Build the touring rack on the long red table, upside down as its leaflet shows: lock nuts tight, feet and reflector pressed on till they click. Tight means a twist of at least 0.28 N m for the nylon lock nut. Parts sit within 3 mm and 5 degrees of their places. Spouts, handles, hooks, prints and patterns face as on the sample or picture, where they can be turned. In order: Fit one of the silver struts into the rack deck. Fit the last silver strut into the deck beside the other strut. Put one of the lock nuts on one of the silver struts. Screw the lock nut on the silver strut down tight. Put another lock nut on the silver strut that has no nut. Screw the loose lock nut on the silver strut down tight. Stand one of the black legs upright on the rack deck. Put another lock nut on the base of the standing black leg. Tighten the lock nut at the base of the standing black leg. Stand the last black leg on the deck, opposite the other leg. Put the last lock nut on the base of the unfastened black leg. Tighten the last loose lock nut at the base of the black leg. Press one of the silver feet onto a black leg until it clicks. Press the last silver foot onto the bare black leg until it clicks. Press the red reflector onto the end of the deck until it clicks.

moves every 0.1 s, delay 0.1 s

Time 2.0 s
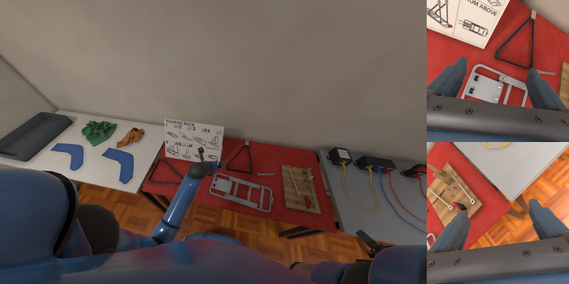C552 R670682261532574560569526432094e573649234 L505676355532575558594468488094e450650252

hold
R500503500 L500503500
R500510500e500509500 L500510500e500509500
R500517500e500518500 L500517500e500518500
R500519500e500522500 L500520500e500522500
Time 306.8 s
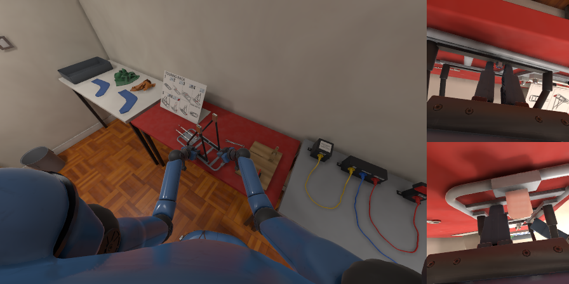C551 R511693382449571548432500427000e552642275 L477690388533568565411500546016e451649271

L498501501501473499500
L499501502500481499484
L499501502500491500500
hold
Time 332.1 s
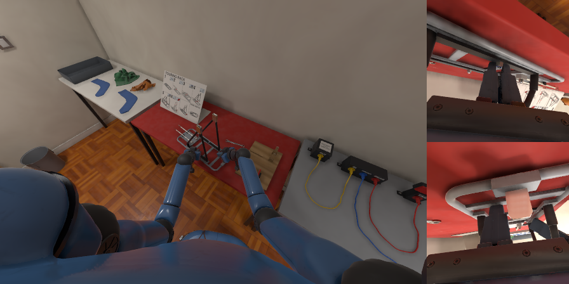C551 R511693381449571548432500427000e552642275 L476690388519567572403500525009e453650267

L502501500500521500500
L501501500500516500500
L501501500500510500500
hold
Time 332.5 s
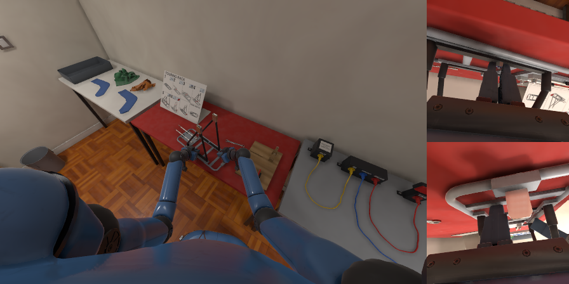C551 R511693381449571548432500427000e552642275 L477690387537567564413500550009e452649270

hold
L500501501500501500510
L500501501500501500507
hold
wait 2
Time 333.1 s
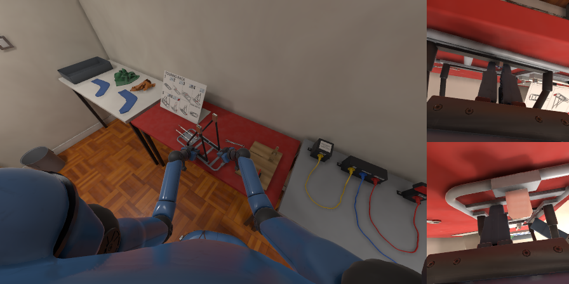C551 R511693381449571548432500427000e552642275 L477690387538567564414500551018e451649270

hold
hold
hold
L500501501499497500500
L500500501499495500500
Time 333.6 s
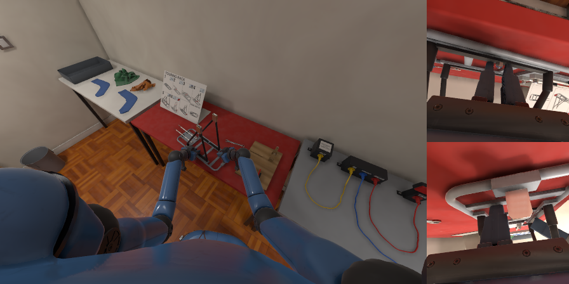C551 R511693381449571548432500427000e552642275 L477690387538567564414500551016e451649270

L500501501500495501500
L499501501500495501484
hold
hold
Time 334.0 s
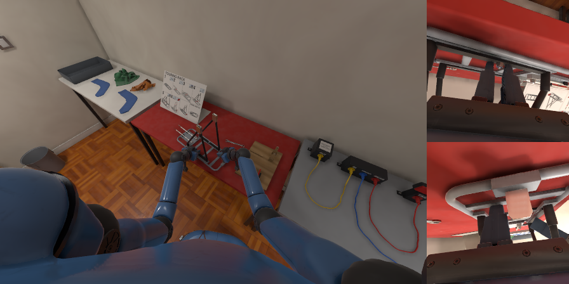C551 R511693381449571548432500427000e552642275 L477690387533567566411500545016e452649269

hold
L501501501500502499500
L501501501500509499500
L502501500500516500500
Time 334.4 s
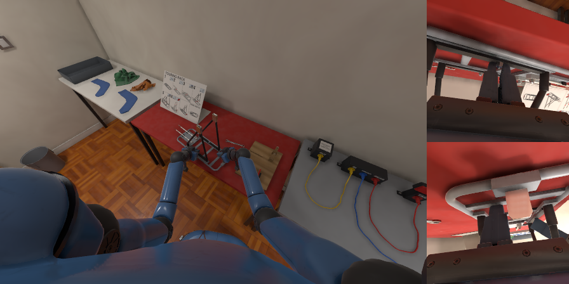C551 R511693381449571548432500427000e552642275 L477690387535567566412500547009e452649270

L502501501499518501500
L502501501499517500500
L501501501500511500500
hold
